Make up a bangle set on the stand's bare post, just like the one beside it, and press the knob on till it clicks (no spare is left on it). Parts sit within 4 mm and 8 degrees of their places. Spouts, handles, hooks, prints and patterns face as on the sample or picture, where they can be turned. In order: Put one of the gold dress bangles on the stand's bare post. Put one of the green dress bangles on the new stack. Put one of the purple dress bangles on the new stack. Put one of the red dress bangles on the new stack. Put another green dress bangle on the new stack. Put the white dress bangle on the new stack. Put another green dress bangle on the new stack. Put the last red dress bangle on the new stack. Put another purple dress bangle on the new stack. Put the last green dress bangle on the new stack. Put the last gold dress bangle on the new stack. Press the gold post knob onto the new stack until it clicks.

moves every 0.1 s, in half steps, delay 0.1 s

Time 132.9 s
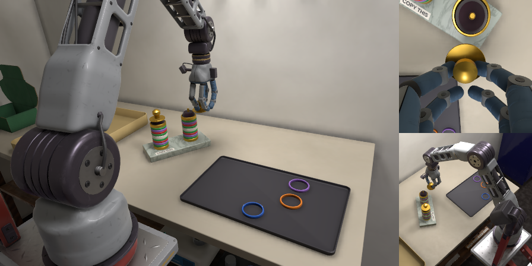C527 R493591482500600500553500585017t519483647i518516646m482511645r482490645e463479406

R450504546
R467502530
R487500515
hold
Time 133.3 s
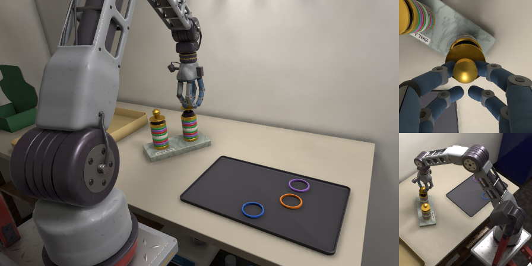C527 R483592490500600500553500585017t519483647i518516646m482511645r482490645e459482412

R500500500
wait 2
R501500497
R501504497
R501506497
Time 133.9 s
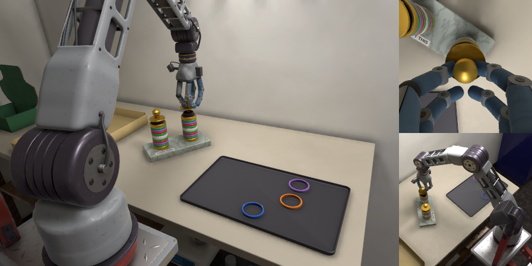C527 R483592490500600500553500585017t519483647i518516646m482511645r482490645e459482412

R500510500
R500510500
R500510500
R500510500
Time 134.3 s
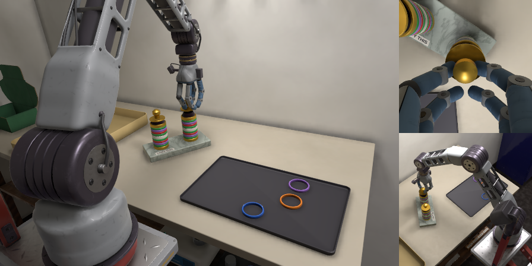C527 R483594490500600500553500585017t519483647i518516646m482511645r482490645e459483413

R500510500
R500512500
R500510500
R500512500
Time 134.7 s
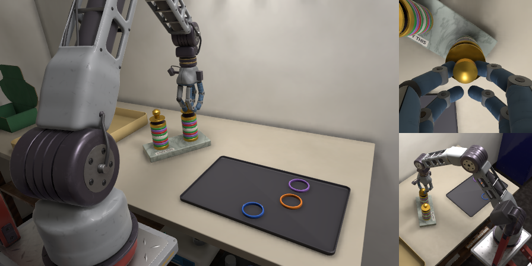C527 R483596490500600500553500585017t519483647i518516646m482511645r482490645e459484414

R500500500
hold
hold
hold
